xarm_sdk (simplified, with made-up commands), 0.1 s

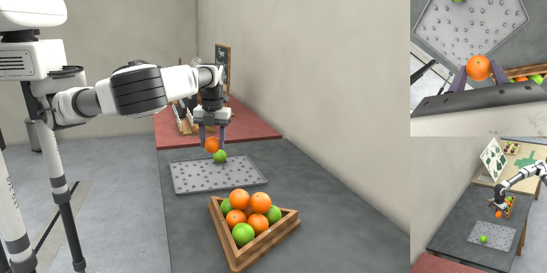R 655 46 958, 0 0 -100, 90 -43 0, 52. Base. Camera 516 -804 1325, 13 92 -37, 99 -14 -2
arm.set_servo_cartesian([655.1, 45.8, 957.5, 179.9, -0.1, 64.7])
arm.set_gripper_position(405)
base.move(0.0, 0.0, 0.0)

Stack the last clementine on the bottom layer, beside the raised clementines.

arm.set_servo_cartesian([663.0, -8.3, 963.5, 179.8, 0.1, 64.6])
arm.set_gripper_position(389)
